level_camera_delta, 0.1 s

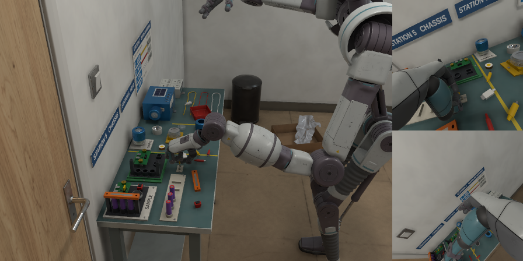R 70 434 1591, -53 51 -67, -62 30 72, 119, tips 21 -14 152, 30 130 154, 6 130 155. L -77 978 1339, -9 98 17, 100 8 5, 0, tips 24 -46 133, 28 -67 135, 9 -56 78. Base. Camera 1807, 0 52 85, 100 1 0

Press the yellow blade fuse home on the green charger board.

R500500500 L499507500500500500501t501497498i501503499m500501501 B500500500
